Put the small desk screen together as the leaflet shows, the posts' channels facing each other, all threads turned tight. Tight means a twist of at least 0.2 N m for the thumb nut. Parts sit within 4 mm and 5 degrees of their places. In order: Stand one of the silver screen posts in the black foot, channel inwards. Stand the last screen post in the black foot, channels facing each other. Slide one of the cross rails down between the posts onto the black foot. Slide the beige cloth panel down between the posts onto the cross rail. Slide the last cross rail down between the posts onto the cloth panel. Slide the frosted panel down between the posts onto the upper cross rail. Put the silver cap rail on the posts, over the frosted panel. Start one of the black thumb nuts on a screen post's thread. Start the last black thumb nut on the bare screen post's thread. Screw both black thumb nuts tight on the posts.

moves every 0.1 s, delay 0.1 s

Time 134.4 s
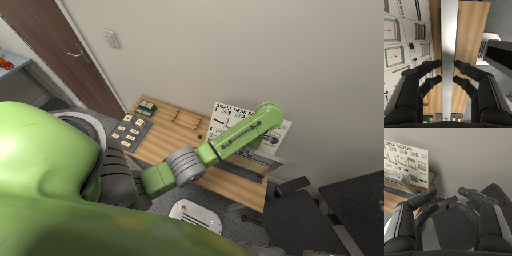C558 R650617262511568573599488495041t519472646i518528646m482528647r482472646e574609222 L559658322501600501462501408022t519519646i518480646m482480646r482519646e491609285

R494448511494490490500e521483504 L497489501t500506500i500495500m500495500r500506500
R489454520494490490500e518486509 L493477505500499499500t500508500i500492500m500491500r500509500
R482472532494489490500 L481474516501497496500i500494501m500493501r500507501e488495503
R477491542494488490500 L469478527502494492500t500504501i500496501
R474507546494487490500 L462484533502491489500r500502501
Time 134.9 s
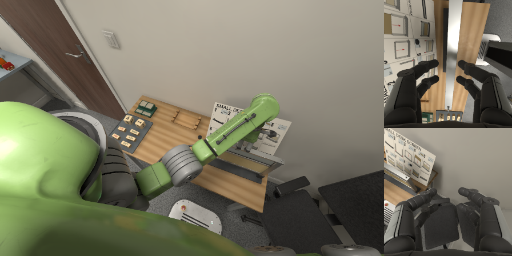C558 R642599278510575566593469520041t519472646i518528646m482528647r482472646e580604228 L550648330510599503468506405039t519527646i518473646m482472647r482527646e485608285

R473517544494487489500 L459487535502490488500
R472523541494486489500 L459491535502490487500
R471524537494486490500e479512513 L461493533502489486500e473515497
R467523533493485490500 L461494531502489485500
R461522529493484490500 L459494529501489485500
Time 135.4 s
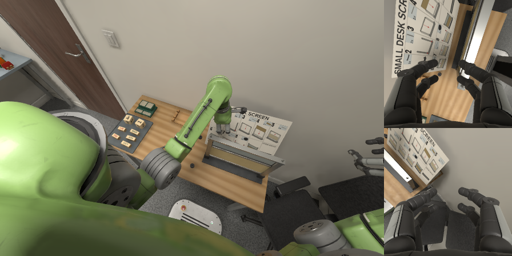C558 R629611297509581559578458546041t519472646i518528646m482528647r482472646e572613236 L532644347532594509488513402039t519528647i518472647m482472647r482528647e469614284

R456521524493484490500 L458495527500489485500
R454520521493484490500 L457496525500489485500
R452519516493484490500 L456496523499490485500
R450518512493483491500e474507493 L455496521498491484500
R449517509493482492500e485499494 L452495520498491484500e486506501
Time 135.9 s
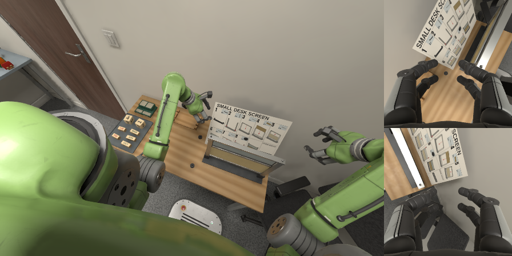C559 R604623308509586550551453572041t519472646i518528646m482528647r482472646e559620237 L509641362556581515511511401039t519528647i518472647m482472647r482528647e459617281

R449516508493482492500e479503490 L450496518498491485500
R449517508493482492500 L450497517498492486500
R449516508493481492500 L452496515498493488500
R449517507493481493500 L460497511498495491500
R449516508493481494500 L471498508498497494500
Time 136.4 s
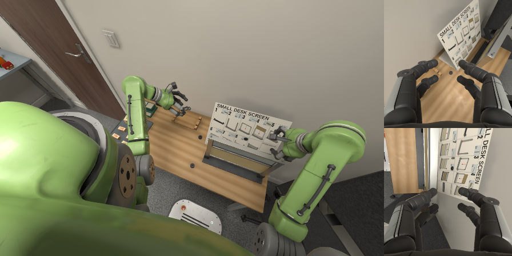C558 R576632313507591540515459590041t519472646i518528646m482528647r482472646e550623233 L485639371572566521526502403039t519528647i518472647m482472647r482528647e452617285

R450516508493481494500e493498499 L484499504499498497500
R450517507493481495500e494496501 Le498502502
R450517506493481495500
R450516507493481496500
R450516508494481496500
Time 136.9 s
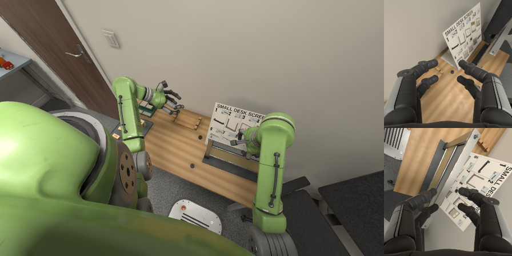C558 R546643319505596528474475593041t519472646i518528646m482528647r482472646e546623235 L480639373574564521528500404039t519528647i518472647m482472647r482528647e451618287

R449516508494481496500
R449516508494481497500
R449516508494481498500
R451518508494482498500e485503522 Le500499500
R452522507494482498500
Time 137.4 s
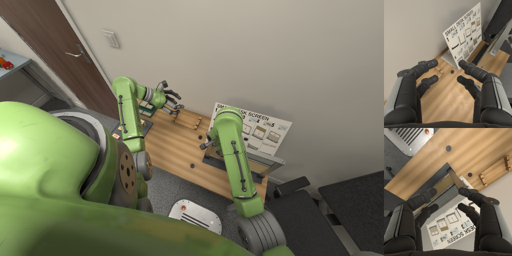C559 R520651323504598518445487582041t519472646i518528646m482528647r482471646e540622245 L481639373574564521528500404039t519528647i518472647m482472647r482528647e451617286

R456527506495483499500
R461533506495483500500
R468540505495483500500
R475545504496484500500
R484550503496485501500
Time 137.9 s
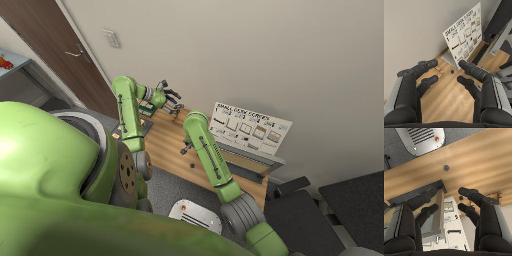C559 R500671326503600509421497561041t519472646i518528646m482528647r482471646e532626253 L481639373574564521528500404039t519528647i518472647m482472647r482528647e451617286

R492552501496486501500
R498553500497487501500
R501553500497487501500
R503553500497488501500
R503551500498489501500
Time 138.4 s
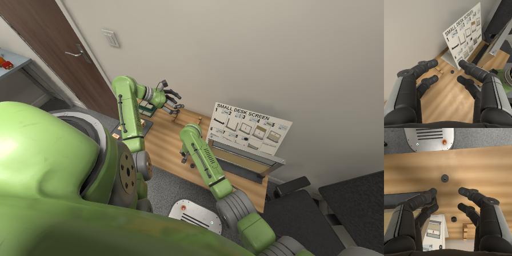C559 R497700327502600501408501539041t519472646i518528646m482528647r482471646e530632257 L481639373574564521528500404039t519528647i518472647m482472647r482528647e451617286

R502543500499493501500
R502531500500497501500
R502517499
hold
hold
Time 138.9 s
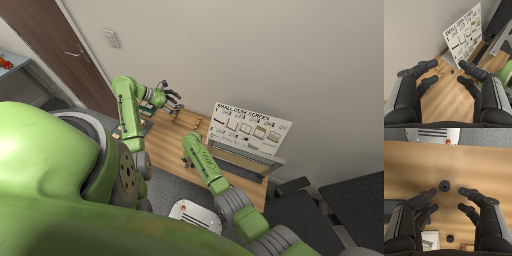C559 R498715326501600500406501533041t519472646i518528646m482528647r482471646e530634259 L481639372574564521528500404039t519528647i518472647m482472647r482528647e451617286

hold
hold
hold
R501499500 L502499499
L503499499
hold
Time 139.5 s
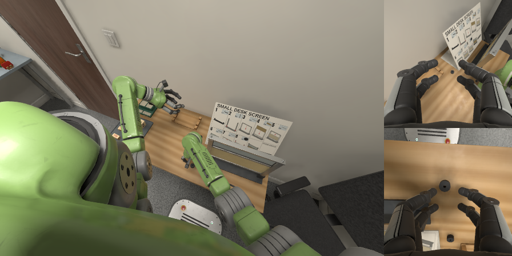C559 R498714327501600500406501533041t519472646i518528646m482528647r482471646e530634259 L481639373574564521528500404039t519528647i518472647m482472647r482528647e452617286

hold
hold
R501499499
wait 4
R503504498
R505509497500500501500
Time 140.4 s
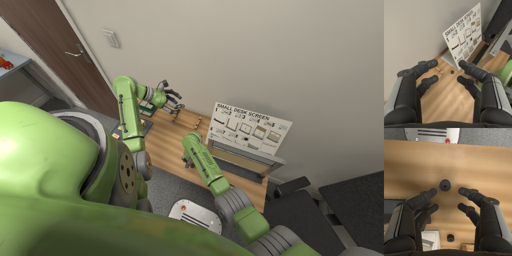C559 R499716327501600500406501533041t519472646i518528646m482528647r482471646e530634259 L481639373574564521528500404039t519528647i518472647m482472647r482528647e452617286

R505513498
R503515499
R501514499
R501510498
R501505498
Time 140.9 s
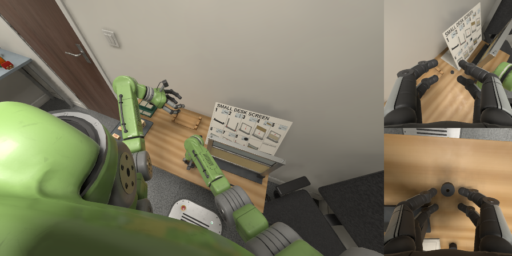C559 R500723326500600499406500533041t519472646i518528646m482528647r482471646e530634260 L481639373574564521528500404039t519528647i518472647m482472647r482528647e451617286

hold
hold
Rt500502500i500497500m500497500r500502500
Rt500508500i500492500m500492500r500508500
Rt500511500i500488500m500488500r500511500
Rt500511500i500489500m500489500r500511500
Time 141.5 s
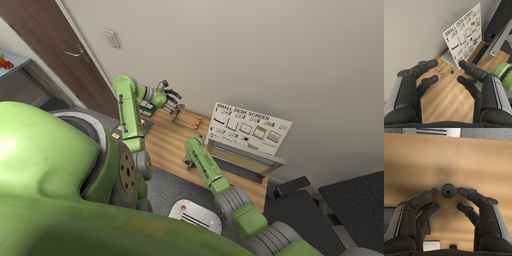C559 R500723326500600500406500533028t519478646i518522647m482522647r482477646e530634260 L481639373574564521528500404039t519528647i518472647m482472647r482528647e451617286

R500499499t500503499i500494498m500494498r500505499
Rt500511495i500482492m500483492r500516493
Rt500520490i500470484m500473485r500526486
Rt500524489i500468483m500473485r500528485
Rt500524489i500468483m500482490r500519490
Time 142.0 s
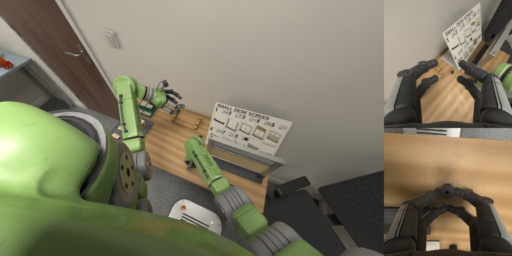C559 R500723326500600500406500533020t519482646i518517645m482504640r482494640e530634260 L481639373574564521528500404039t519528647i518472647m482472647r482528647e451617286

Rt500525489i500466483m500481490r500520490
hold
R500497499
R500487499t500523489i500467483m500482490r500518490
R501474499t500521490i500468484m500483491r500517491
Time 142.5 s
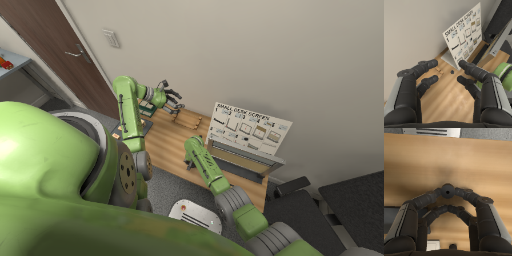C559 R500719326500600500406500533020t519483646i518518646m482504641r482494641e530634259 L481639373574564521528500404039t519528647i518472647m482472647r482528647e452617286

R501461498500499500500t500521491i500469486m500484492r500516492
R501451499500497500500
R501447499499495500500t500519491i500471486m500486492r500515492
R501446499499493500500t500519492i500471487m500487493r500514493e500492500
R503446497499490500500t500518492i500473487m500488493r500513493e500492501
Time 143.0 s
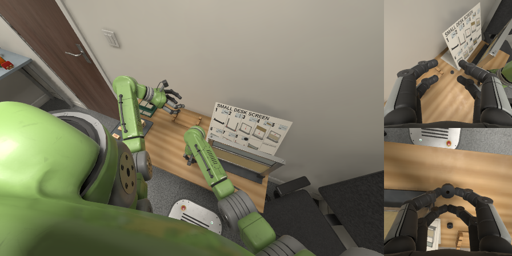C559 R500692326499600500403499524020t519482646i518518646m482504641r482494642e532632256 L481639373574564521528500404039t519528647i518472647m482472647r482528647e451617286

R505446495499488499500i500473488m500488494r500512494e501491500
R511448491499485499500t499517493i500474488m500489494
R517450486500482500500
R525457479499479500500
R532465474499477499500
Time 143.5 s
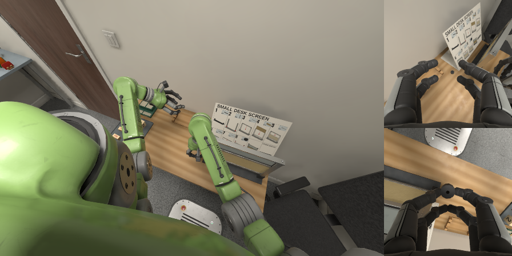C559 R507669320499600501400499496020t518482646i518518646m482505642r482494642e536628251 L481640373574564521528500404039t519528647i518472647m482472647r482528647e452617286

R538474472499474499500
R542480471499471500500i500475489m500490495r500511495
R546485475499469500500
R550488479499467499500
R552489484499465499500
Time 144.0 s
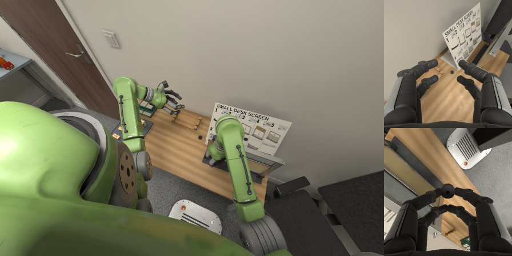C558 R530658307499600501417500445020t518482646i518518646m482505642r482493642e544624236 L481640373574564521528500404039t519528647i518472647m482472647r482528647e451618286

R553490489499464499500
R554492493500462499500
R554493496500462499500
R555493498500462499500t500516493
R555493500500462499500i500476489r500510494
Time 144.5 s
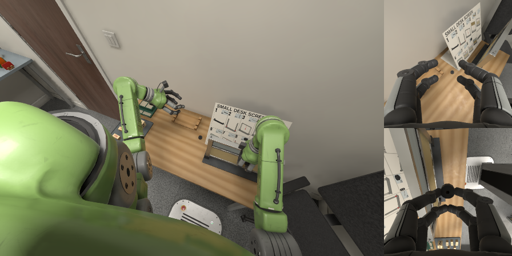C558 R559653304499600500472500404020t518482646i518518646m482505642r482493642e548619233 L481640373574564521528500404039t519528647i518472647m482472647r482528647e451618286

R555494500500463499500
R555494500500465499500
R553495500500468499500t501517493i500475489r500511495
R550497500500471499500
R539500499500479499500i500474488m500489494r500512494
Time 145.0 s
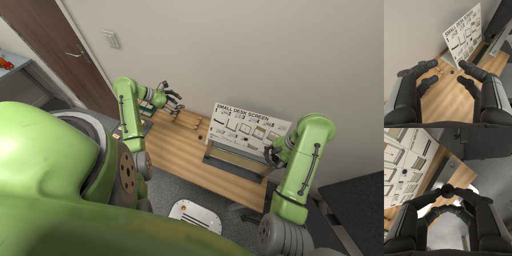C559 R587651304499600500533500406020t519482646i518518646m482505642r482493642e555615241 L481640373574564521528500404039t519528647i518472647m482472647r482528647e451618286

R526503499500488499500
R513503499500494499500
hold
hold
hold
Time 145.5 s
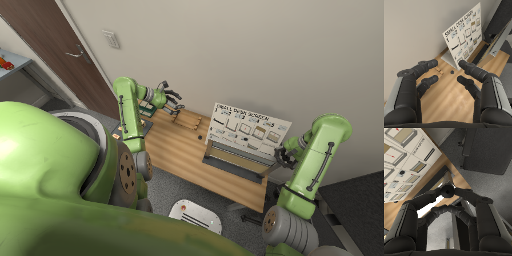C559 R594652304500600499544499410020t519482646i518518646m482504641r482493642e557616243 L481640373574564521528500404039t519528647i518472647m482472647r482528647e451618286

hold
hold
R500502497501500500500
R499504496
R499504496
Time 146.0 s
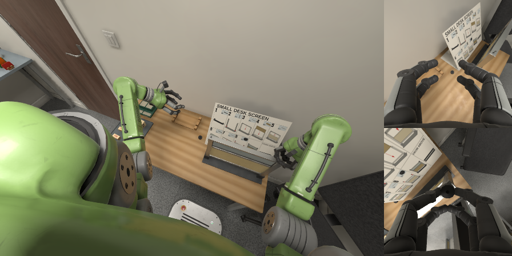C559 R594653303500600500544500410020t519482646i518518646m482504641r482493642e557618242 L481640373574564521528500404039t519528647i518472647m482472647r482528647e451617286

R499503498
R499503499
R500503499
R500503499
R500503499
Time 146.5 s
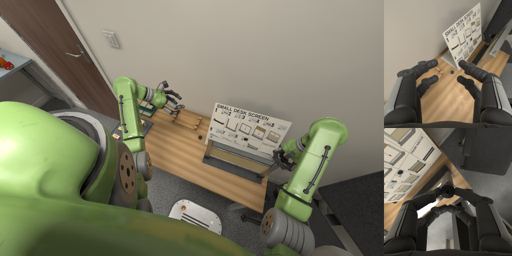C559 R594655303500600500544500410020t519482646i518518646m482504641r482493642e557619242 L481640373574564521528500404039t519528647i518472647m482472647r482528647e451617286

hold
hold
R500500499t499517493i501475489m500490495r500511495
hold
L501501499t500501500i500499500m500499500r500501500
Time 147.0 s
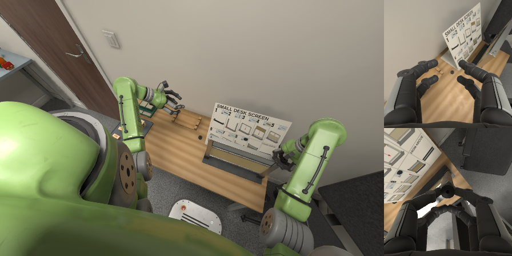C559 R594655303500600500544500410020t519482646i518518646m482504642r482493642e557620242 L481640373574564521528500404039t519528647i518472647m482472647r482528647e451618286

L505511499501502503500
L509522499501503507500
L514532500502505511500e506514501
L517540500503506514500
L517541500502507516500
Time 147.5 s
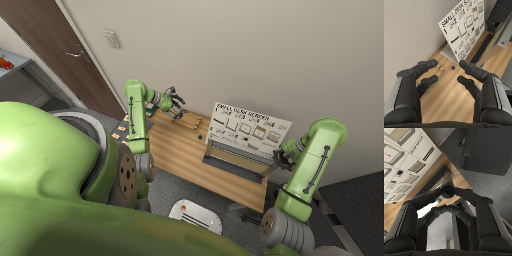C559 R594654303500600500544500410020t518482646i518518646m482504642r482493642e557619242 L487655373563576517519507402041t519529647i518472647m482471647r482528647e454621286

L517539500502508517500
L516537500502509517500
L515535499502509516500
L515535499501509516500
L515536500500510516500
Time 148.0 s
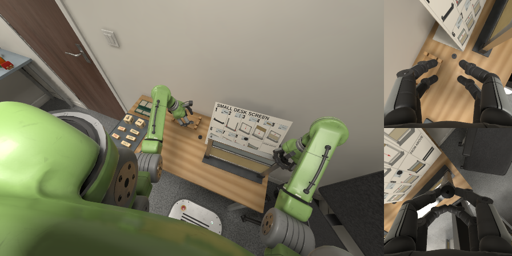C559 R594654303500600500544500410020t518482646i518518646m482504642r482493642e557619242 L496676373539592510498512401041t519529647i518472647m482471647r482528647e459625290

L515535501500510516500
L516536500499510516500
L516538500499510515500
L516540500499510515500
L517544499498510514500
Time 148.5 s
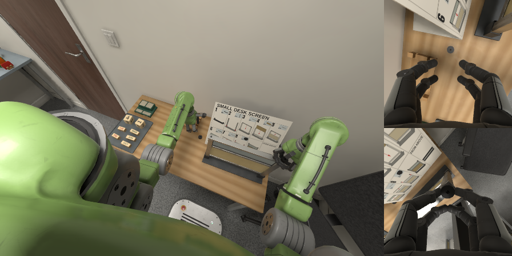C559 R594654303500600500544500410020t518482646i518518646m482504642r482493642e557619241 L503696373514599504477507403041t519529647i518472647m482471647r482528647e468627299

L516544500497509513500
L511538500498506509500
L505529499500503504500
L501516498
hold
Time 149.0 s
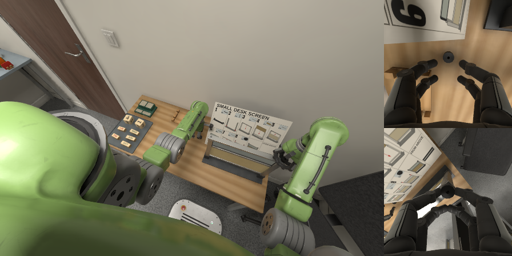C559 R594654303500600500544500410020t518482646i518518646m482504642r482493642e556619241 L507714373500600500467499406041t519529647i518472647m482471647r482528647e476626307

hold
hold
hold
hold
L499500500
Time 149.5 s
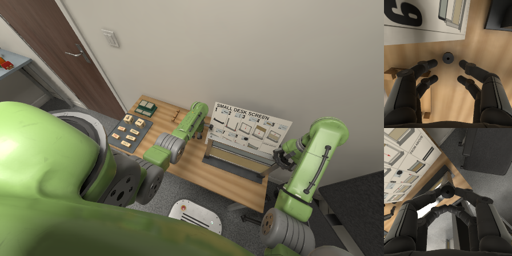C559 R594654303500600500544500410020t518482646i518518646m482504642r482493642e556619241 L507714373500600500467500405041t519529647i518472647m482471647r482528647e476626307

hold
hold
hold
L499502499500496500500
L499507498500492500500
L499512497500491500500
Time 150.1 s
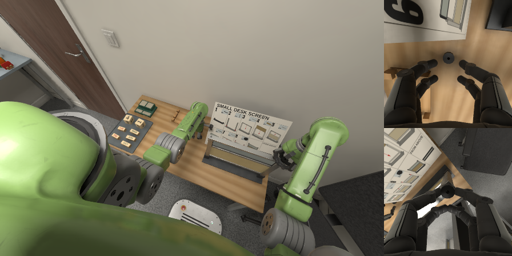C559 R594654303500600500544500410020t518482646i518518646m482504642r482493642e556619241 L507716373500600500473500404041t519529647i518472647m482471647r482528647e476626308

L499516497500493500500
L499515498500496500500
L500511499
L500505499
hold
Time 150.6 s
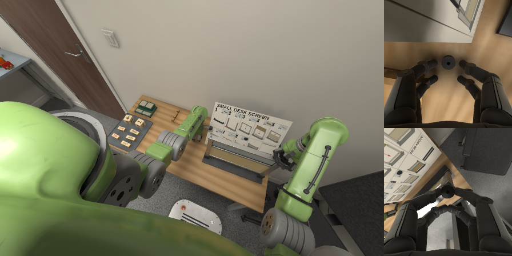C559 R594654303500600500544500410020t518482646i518518646m482504642r482493642e556619241 L507723373500600499480499402041t519529647i518472647m482471647r482528647e477626310

hold
Lt500497500i500503500m500503500r500497500
Lt500491500i500508500m500508500r500491500
Lt500487500i500512500m500512500r500488500
Lt500494500i500505500m500506500r500495500
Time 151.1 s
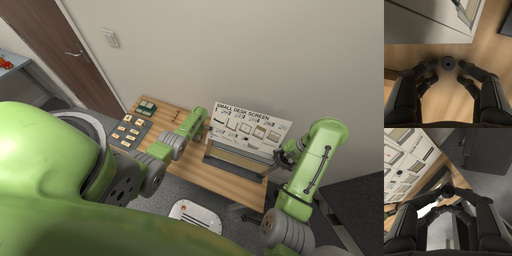C559 R594654303500600500544500410020t518482646i518518646m482504642r482493642e556619241 L507723373500600500480500402031t519523647i518476647m482476647r482524647e477626310

Lt500492498i500511497m500511497r500489497
Lt500484493i500524490m500522490r500477490
Lt500476488i500534482m500532483r500468483
Lt500478489i500531484m500524487r500476487
Lt500478490i500531485m500516492r500484492
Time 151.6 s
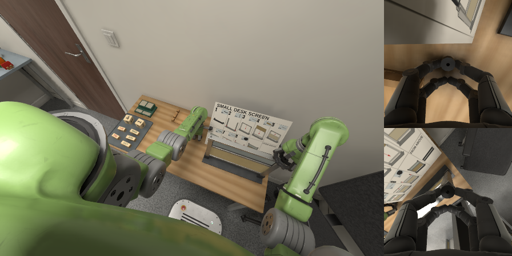C559 R594654303500600500544500410020t518482646i518518646m482504642r482493642e556619241 L507722373500600500480500402019t519517646i518482646m482494641r482505641e477626310

Lt500480492i500529487m500514494r500486494
Li500528487
L499497499t500482492i500527488m500512494r500488494
L499488499500499500500t500483493i500525490m500511495r500489495
L499477499500498500500t500484494i500523491m500509496r500491496
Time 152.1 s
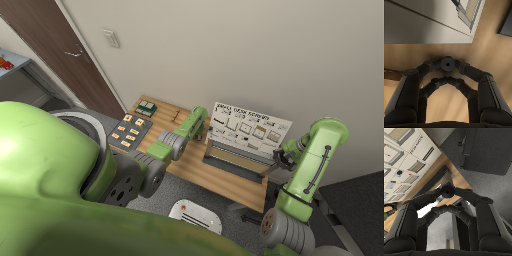C559 R594654303500600500544500410020t518482646i518518646m482504642r482493642e556619241 L507722373500600500480500402019t519517646i518482646m482494642r482505642e477626309

L500466499500495500500t500485494i500522491m500508496r500492496
L500457499500492500500i500521492m500507497r500493497
L499452499500490500500t500487494i500520492m500506497r500494497
L499451498500488500500t500487495i500519493m500505498r500495498
L500451498499487500500e499490496
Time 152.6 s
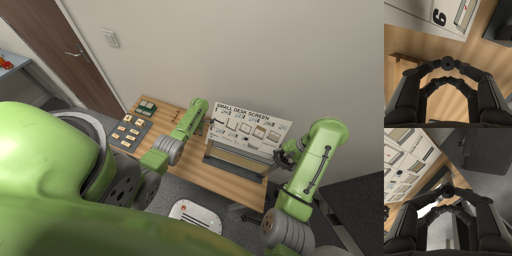C559 R594654303500600500544500410020t518482646i518518646m482504642r482493642e556619241 L507698373500600501496501400020t519517646i518481646m482494642r482506642e474623303

L501450496499486500500t500488495i500518493m500505498r500495498
L502451492499486500500
L503452487499485500500m500504498
L504454481499485501500
L505458475499485501500
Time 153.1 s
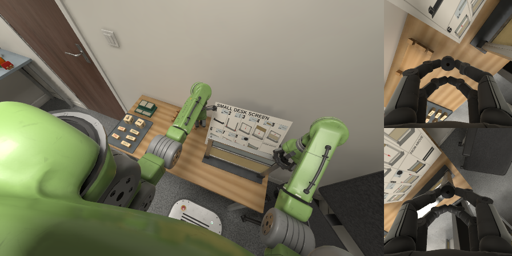C559 R594654303500600500544500410020t518482646i518518646m482504642r482493642e556619241 L508674369501600501520501402020t519517646i518481646m482494642r482506643e473615298

L507463469499485500500
L509467464499485500500
L510472459499486500500
L510476457499487500500
Ri499476490 L510480458499489500500
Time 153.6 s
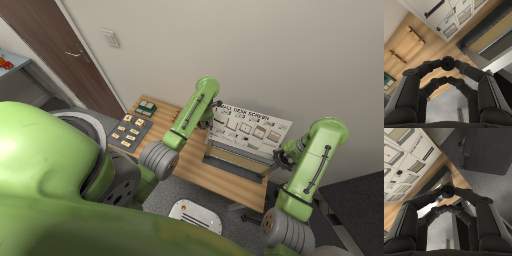C559 R594654303500600500544500410020t518482646i518518646m482504642r482493642e556619242 L513656350501600501545501411020t519517646i518481646m482493642r482506643e470607285

L510483461498491500500
L507491470498494501500
Ri499475489 L505498480499496501500
L502500489499498500500
Rt500516493i499476489
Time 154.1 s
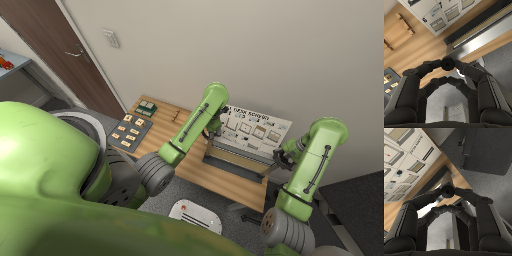C558 R594654303500600500544500410020t518482646i518518646m482504642r482493642e557619242 L517650335500600501556501417020t519517646i518481646m482493642r482506643e468609278

Ri499476489 L499500499
Ri499476489
Rt500517493i499475489
Ri499475489
Ri499475489
Ri499475489
Ri499475489
Ri499475489 L500503498
